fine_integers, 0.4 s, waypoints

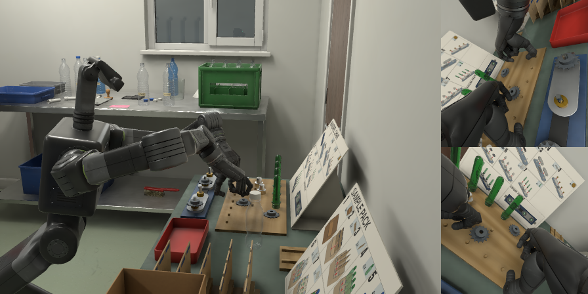R 529 -122 918, 0 0 -100, 98 -18 0, 31, tips 16 15 108, 16 79 108, 6 44 74, -10 41 65, -22 39 58. L 523 33 917, -1 0 -100, -53 85 1, 31, tips 16 -15 108, 16 -79 108, 7 -44 74, -10 -40 65, -22 -40 58. Base. Camera 310 -1473 1475, 13 95 -27, 99 -13 1
52907,-12237,91778,24081,20175,-101,3110,1552,1522,10772,1571,7876,10809,614,4387,7378,-980,4060,6503,-2157,3883,5841,52284,3346,91715,8670,-30145,-74,3113,1562,-1536,10786,1567,-7903,10825,654,-4395,7378,-977,-4006,6541,-2164,-3963,5816,0,0,0

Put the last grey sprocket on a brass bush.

64692,-14417,88867,19473,24627,30,3113,1573,1434,10770,1629,7942,10803,615,4387,7316,-979,4060,6650,-2155,3882,5978,58065,-3308,88820,4331,-31120,-95,3125,1556,-1529,10791,1561,-7918,10829,655,-4398,7391,-982,-4017,6634,-2078,-3866,5971,-10,11,-3
